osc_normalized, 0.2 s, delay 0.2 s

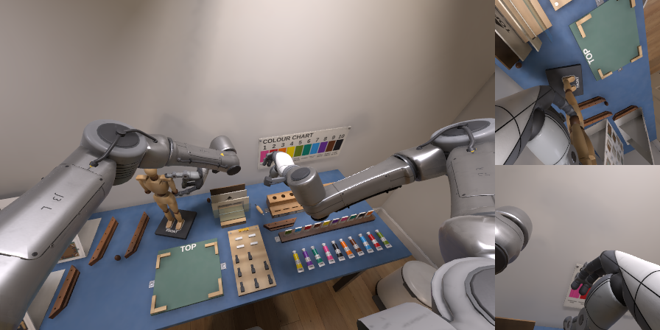R 595 -202 332, 47 24 -85, 87 -30 40, 42, tips 14 21 134, 26 79 135, 7 80 135, -11 44 71. L 639 143 288, -10 99 -4, -7 4 100, 62, tips 10 3 134, 16 -102 136, 7 -48 68, -12 -47 60. Base. Head -13 42. Camera 138 -21 804, 72 -17 -67, -23 -97 0

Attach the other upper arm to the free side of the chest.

[0.000, 0.000, 0.000, 0.000, 0.000, 0.000, 0.19, 0.000, 0.000, 0.000, 0.000, 0.000, 0.000, 0.000, 0.000, 0.000, 0.000, 0.000, 0.000, 0.005, 0.000, -0.021, 0.000, 0.000, 0.000, 0.09, 0.000, 0.000, 0.000, 0.000, 0.000, 0.000, 0.000, 0.000, 0.000, 0.000, 0.000, 0.000, 0.000, 0.000, 0.000, 0.000, 0.000]
